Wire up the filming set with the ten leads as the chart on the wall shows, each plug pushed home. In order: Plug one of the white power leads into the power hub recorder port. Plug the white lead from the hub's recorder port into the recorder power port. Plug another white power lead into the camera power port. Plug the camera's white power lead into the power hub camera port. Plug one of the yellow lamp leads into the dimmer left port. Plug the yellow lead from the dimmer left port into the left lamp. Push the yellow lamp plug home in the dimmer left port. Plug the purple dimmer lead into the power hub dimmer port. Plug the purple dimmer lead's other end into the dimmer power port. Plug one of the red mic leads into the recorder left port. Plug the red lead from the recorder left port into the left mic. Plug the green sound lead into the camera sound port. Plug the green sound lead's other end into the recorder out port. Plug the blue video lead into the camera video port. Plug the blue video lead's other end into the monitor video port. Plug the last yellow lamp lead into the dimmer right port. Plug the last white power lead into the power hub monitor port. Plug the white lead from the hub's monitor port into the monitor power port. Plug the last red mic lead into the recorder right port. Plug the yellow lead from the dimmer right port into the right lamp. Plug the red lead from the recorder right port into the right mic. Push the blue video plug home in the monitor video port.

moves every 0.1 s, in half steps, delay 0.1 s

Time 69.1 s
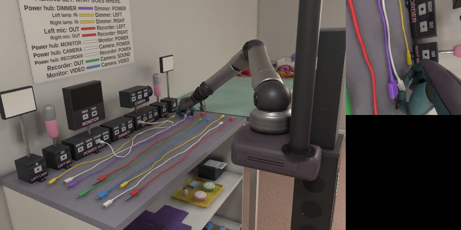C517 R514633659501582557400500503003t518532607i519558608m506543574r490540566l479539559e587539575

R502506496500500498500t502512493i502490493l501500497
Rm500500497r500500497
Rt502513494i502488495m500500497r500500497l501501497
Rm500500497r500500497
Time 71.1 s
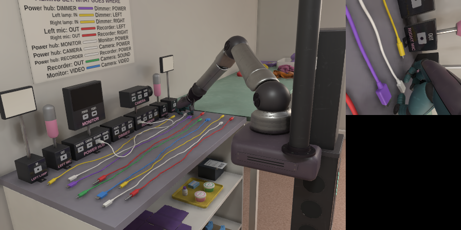C517 R515633666519582554406500534014t517527606i518568607m506543572r491540562l479539556e567534572

R500480496i499499500m500500502r500500502
R497470486500504500500i500497500r500500502
R494464477500506500500r500500502
R492470477m500500501
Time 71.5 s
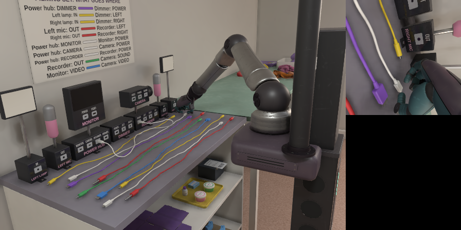C517 R514630665520582554406500535011t517528606i517566607m506543574r490540565l479539559e566530571

hold
hold
R500496496
hold
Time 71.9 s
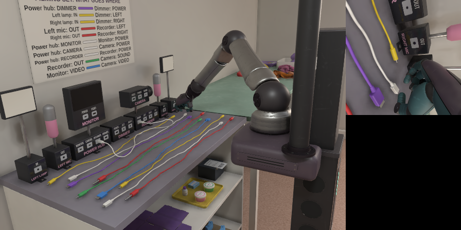C517 R514628663521582553407500536011t517528606i517566607m506543574r490540566l478539559e564528569

hold
R501504494502488502500
R499508492503478506500t500503499i500497499m500500499
R501514492503478506500t501500500i500500501m500501500
R502518496t501505498i501495498m500500499r500501499l500500499
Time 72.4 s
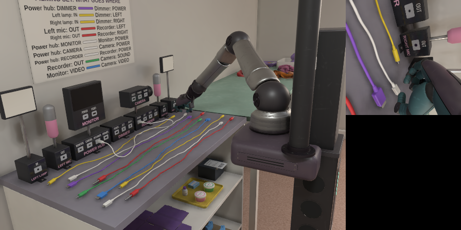C517 R513629662515582555404498529009t517530606i518564607m506543574r490540566l479539559e573531572

R500520498t500499501i500500501m500500501r500500501l500500501
R498522498t500503501i501496501r500500501
R500518498t499502501i500496501
R500514496t500504500
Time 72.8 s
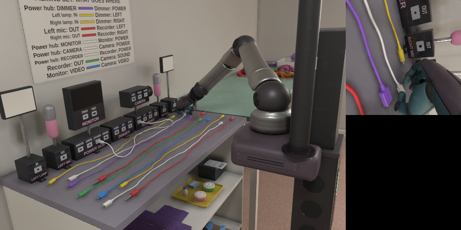C517 R513633662513582556403497526005t518532607i518561608m506543574r490540566l478539560e576534574

Rt500503500i500495500
Rt500498500i500499500
Rt501503498i501495497m500500498r500500498l501500499
R502504498t501509495i502491494m500500497r500500497l501500497
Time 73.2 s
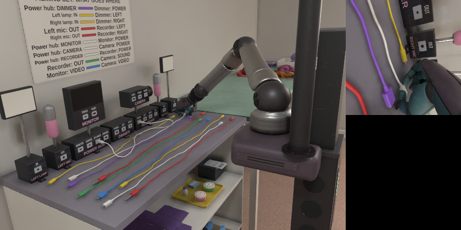C517 R513633662513582556404497526003t517533606i518558608m506543574r490540566l479539560e576535574

Rt502513493i503488493m500500497r500500497
Rm500500497r500500497l501500497
Rt502513494i501487494m500500497r500500497
R501506494i497488494m500500497r500500497l500500498
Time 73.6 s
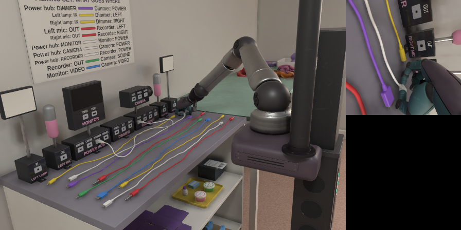C517 R513633662512582557404496526001t517534606i523557607m506543570r490540562l479540556e577535574

R500490496500500500500t502514493m500500497r500500497l500500498
R502466498500498500500
R499434494500490500500m500500497r500501497l500501498
R498404484500480500500t503510495i499491495m500500497l500501498
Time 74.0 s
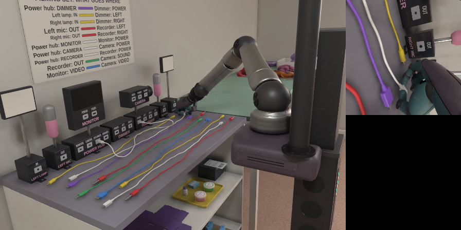C517 R513630662512582556403497525001t517534606i521557608m506543567r491540559l479540554e577533573

R493392467500468500500t502505497i498495497m500500497l500501498e537440469
R487392449500458500500m500501498r499501499l500501498
R479408428500452500500t502507496i501493496
R473426407500450500500t501509495i501492495m500501499r500501499l500501499
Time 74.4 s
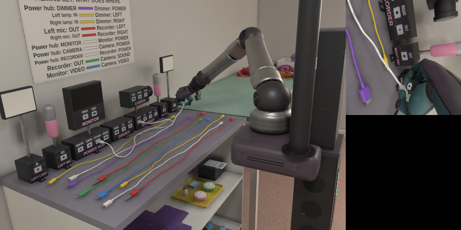C517 R511614656501582558400497506002t518534606i518558608m506544563r490541557l478541551e584524568

R468442396500448500500t501510495i502491495m500501499r500501499
R462452390500448500500t501512494i502490494r500502499
R456452389498448500500t501513493i502488493
R452450393498448500500
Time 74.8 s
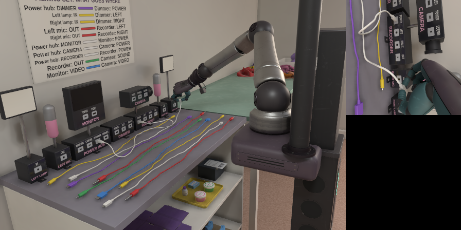C517 R504606640485582556402497479003t518534606i518558608m506545563r490543556l478542551e591519564

R450444397498448502500
R447440401498448502500
R445436404500448502500
R442434408500448500500e483480488
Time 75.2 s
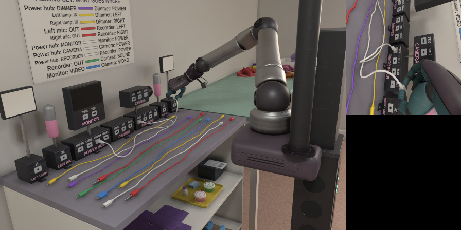C517 R495597624470582549412496453002t518534606i518558608m506545563r490543556l478542551e593516562

R436434412500448500500
R430438415498448500500
R416454428498448500500
R409476447498450500500i502489494
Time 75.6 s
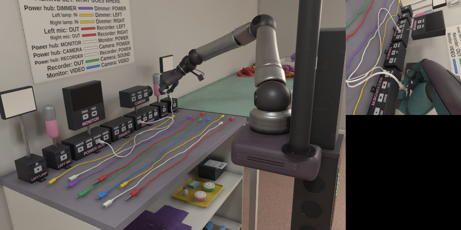C517 R484587611458582539428497430002t518534606i518558608m506545563r490543556l478542551e588514561

R400506476500456500500t501512494
R401530503500464500500
R414538520t501514493i502488493
R433534526500488500500
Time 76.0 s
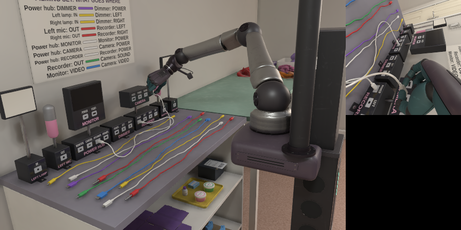C517 R468590610451582529445496417002t518534606i518558608m506545563r490543556l478542551e575524568

R458520518t501510495i502491495
Rt500506497i501494497
hold
hold
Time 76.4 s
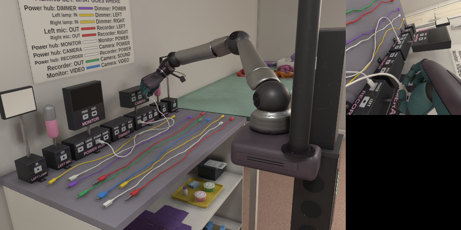C517 R463593612450582528446496416003t518534606i518558608m506545563r490543556l478542551e569529570

hold
R498498502500496496500
R494498503501492492500
R491498505501488488500
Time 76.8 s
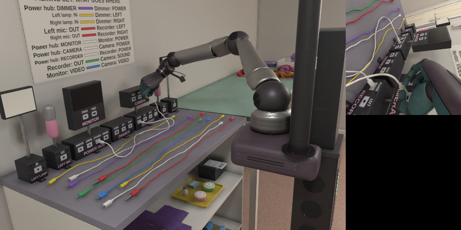C517 R463592612451583527448497415003t518534606i518558608m506545563r490543556l478542551e567529570

R491498505501488488500
R492498503
R492498503
R491498505500498498500
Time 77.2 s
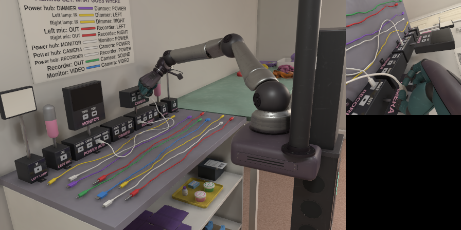C517 R461593613454585525452500412003t518534606i518558608m506545563r490543556l478542551e562531570

R492498503
R494498503
hold
Rt500508496i501492496
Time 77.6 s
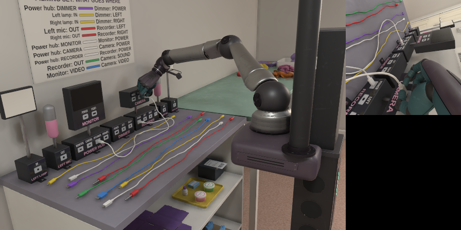C517 R460592614454585525453500412003t518534606i518558608m506545563r490543556l478542551e560533571

Rt501509495i502491495
Rt500511494i502490494
Rt500512494i502489494
Rt501516491i503485491
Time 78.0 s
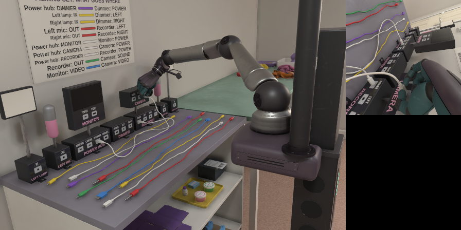C517 R460592614454585525453500412003t519534606i518558608m506545563r490543556l478542551e560533571

Rt502524484i505479484m500500501
R496498502t503525483i506477483
R494498503t503526482i506476482
R491498505
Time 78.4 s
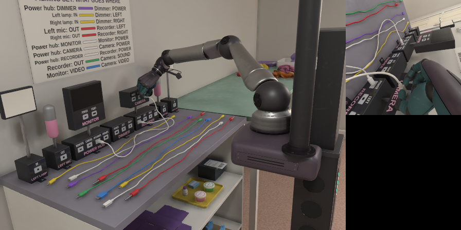C517 R460592614454585525453500412002t519534606i518558608m506545563r490543556l478542551e560533571

R491498507489500507500m500500499
R491498509481500512500
R491500507489500509500
R491500505506502499500
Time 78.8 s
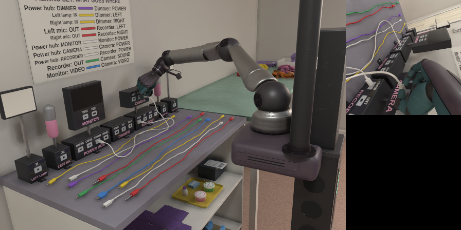C517 R460592614451585519453492412002t520535606i518558608m506545563r490543556l478542551e559537572

R490500503525502486500
R488500503534502479500
R487500505519500488500
R489500507500500500500
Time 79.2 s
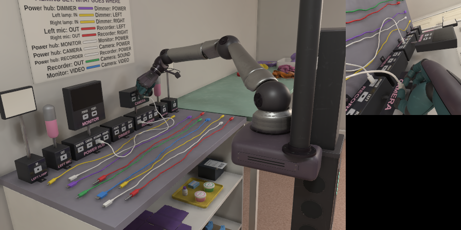C517 R459592615458586530453507412002t521535606i518558608m506545562r490543556l478542551e557531569

R491500509479500514500
R491500511470502521500
R491502509481502514500
R489502507500502502500
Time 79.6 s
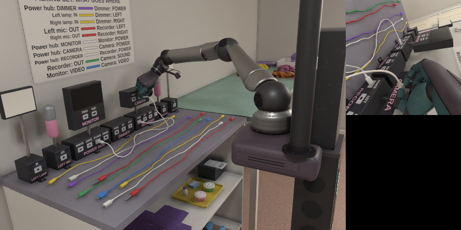C517 R459592615452585520453494412002t522535606i518558608m506545562r490543556l478542551e558537572

R487500505519500490500
R490500503526500484500
R489500505515502491500
R489502505500502500500
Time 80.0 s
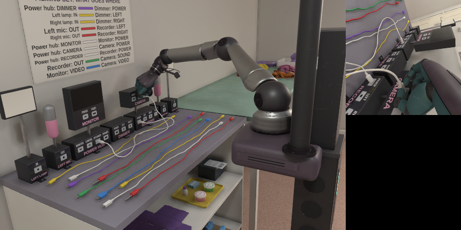C517 R458592615456585528453505412001t522535606i518558608m506545562r490543555l478542551e557533570

R491504507492502503500
hold
hold
hold
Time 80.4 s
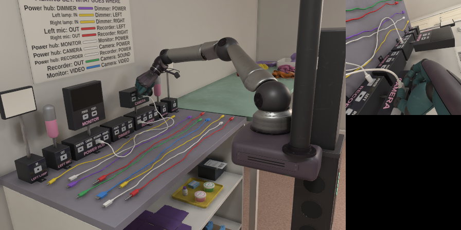C517 R458592615454585525453501412001t522535606i518558608m506545562r490543556l478542551e557535571

hold
R489504507505502509500
R487504507509502515500
R487504507509502515500
R489502507
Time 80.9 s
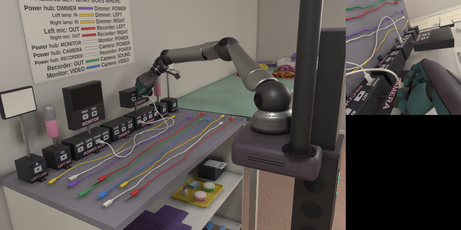C517 R458592615450582527453501412001t522535606i518558608m506545562r490543556l478542551e560534571

hold
hold
hold
R496498502
R500498498t499520488i504480487
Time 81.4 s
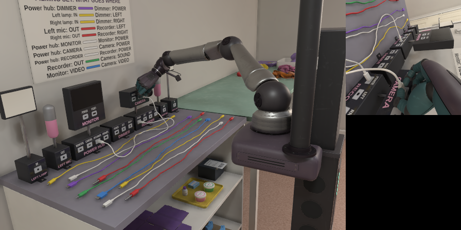C517 R458592616448581528453501412002t522535606i518558608m506545562r490543556l478542551e561534571

R502498498t499507496i501492496
Rt500499500i500501500
R500496498t500497500i499503500
Rt500495500i499505500
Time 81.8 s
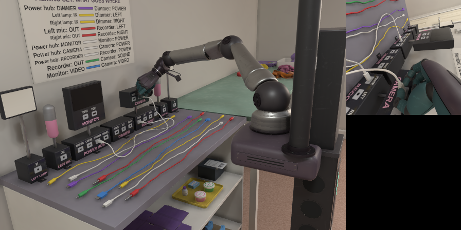C517 R458592616448581529452501412004t523534606i518559608m506545562r490543556l478542551e562533571

Rt500496500
hold
Ri500501500
hold
R504496496t499500500i500501500m500499502r500499501l500499501
R507492495t497500500m500499506r500499502
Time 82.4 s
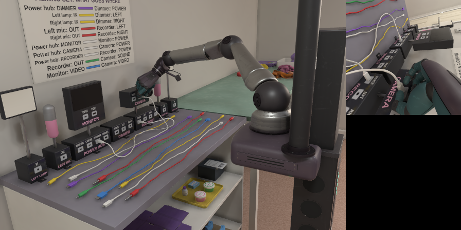C517 R458592616448581529452501412009t522530606i518563608m506545562r490543556l478542551e562533571

R518482484r500498506l501498505
R531470469t497500501m500500506r500499504l501499503
R549458444498502500500m500500506l501499506
R564454420496506500500t498499500r500498503
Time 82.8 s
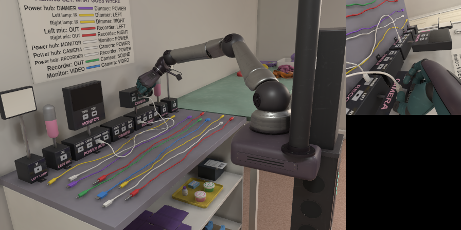C517 R461589613448581529452501412009t519530606i518564608m506544570r490541561l479540555e567528569

R568462398486514497500m500500503r500498503l500499504
R566478380476524494500r500499503
R553500368469530491500r500500502
R535518363465534491500
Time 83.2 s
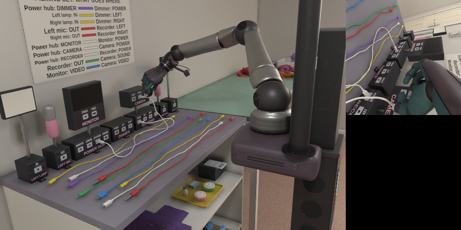C517 R470584598452583527445495416010t518529606i518564608m506544574r490539564l478539559e580514562

R509528362463536488500r500501501
R485530362463538488500r500501501
R460528368463538488500
R442526374465538491500
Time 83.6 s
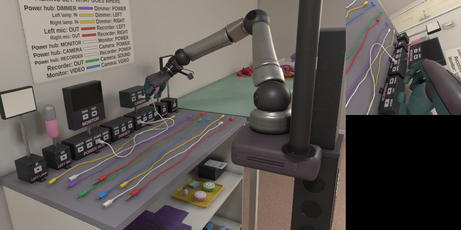C517 R472588576461590519430484431010t518529606i518564608m506544574r490540566l478539560e581507555

R429524383465538491500
R420522388465538491500
R416520390465538491500
R414518393467540491500
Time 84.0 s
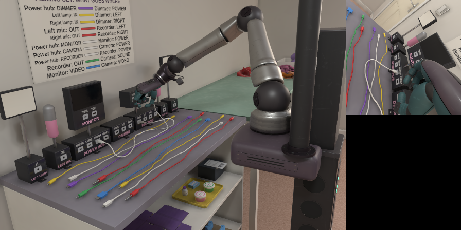C517 R461592558469595508416476451010t518529606i518564608m506544574r490540566l478539560e571505552

R414518393467540491500
R414518395469540489500
R413518397469540491500
R415516398469540491500
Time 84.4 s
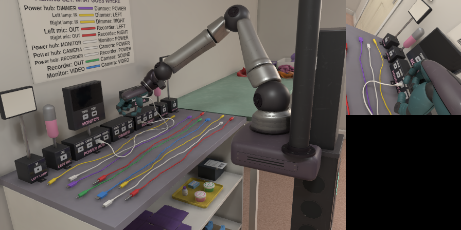C517 R447596541475597496407475474010t518529606i518564608m506544574r490540566l478539560e556504547

R417516400469540491500
R417516400469540491500
R417516400469540491500
R417516400469542491500
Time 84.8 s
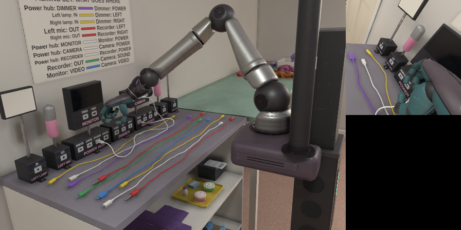C517 R433599526478596484403477499010t518529606i518564608m506544574r490540566l478539560e541503536

R419516402469542491500
R421518404469542493500
R423526406471542493500
R426538409471542493500
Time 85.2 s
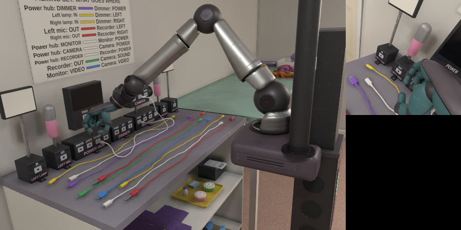C517 R420602510478594473404484524010t518529606i518564608m506544574r490540566l478539560e527504518

R434558417471542493500
R443576428471542493500
R457596446474536494500
R471610463478530496500
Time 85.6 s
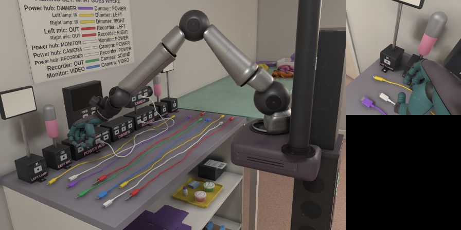C517 R409611497474589463412494547010t518529606i518564608m506544574r490540566l478539560e514512502

R486604479486520497500
R495588491
R498554496e478546546
Re489528535
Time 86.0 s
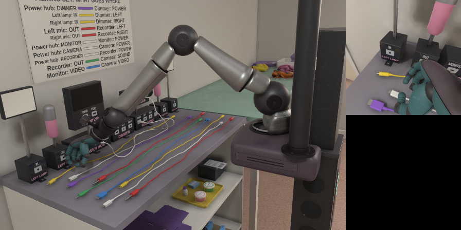C517 R406626493472587459417500556010t518529606i518564608m506544574r490540566l478539560e508522507

Re496514520
Re497504506
hold
hold
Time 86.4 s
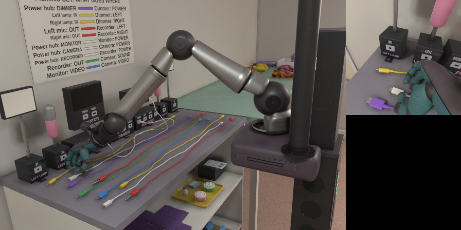C517 R406629493472587459417500556010t518529606i518564608m506544574r490540566l478539560e507523509

hold
R506510503
R508522503498498502500
R508530503
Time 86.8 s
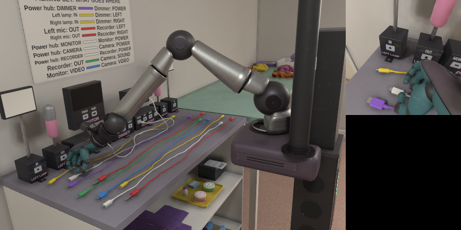C517 R406629493472587459417500556010t518529606i518564608m506544574r490540566l478539560e507524511

R506528503t500505500i501495500
R502522500
R502516500500500500500i500495500
Rt500502500i500495500
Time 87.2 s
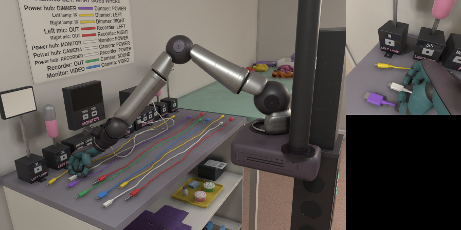C517 R406634493472586458417500556004t518533606i519560608m506544574r490540566l478539560e506528517

Rt500497500i500499500
Rt500503498i501495497m500500499r500500499l500500499
Rt501510495i502490494m500500497r500500497l501500497
Rt501514493i503487492
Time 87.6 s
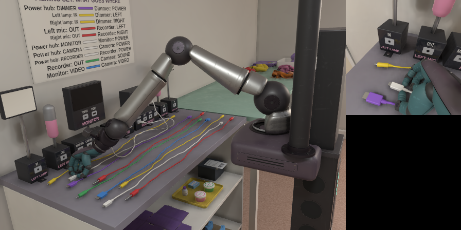C517 R406634494472586458417500556003t518533606i519557607m507544573r490540565l478539559e506529516

Rm500500497r500500497l501501497
Ri503487493m500500497r500500497l501501497
R504492500t501513493m500500497
R504474500m500500497r500500497l500500498
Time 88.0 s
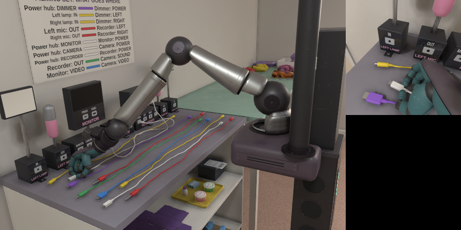C517 R406634494472586458417500556002t518534606i518557607m507544569r490540561l479540555e506528517

R504450500500506502500
R508424505502518504500t500510495i502489495m500500497r500501497l500500498e524436434
R513412507503530506500t500506497i502493497m500500497l500501498
R519414512505540509500m500500497
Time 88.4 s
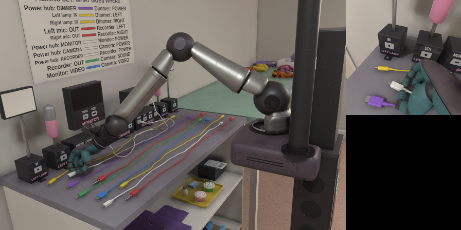C517 R407627494469586460420499560002t518534606i518557608m507544566r491541558l479540553e509521509

R524422520505546511500t500508496i502492495m500501498r499501499l500501499
R532432527503550510500t500509495i501490494l500501499
R539442534501552510500t501511494i501489493r499501499
R545452538501552508500t501512494i502488493r500501499
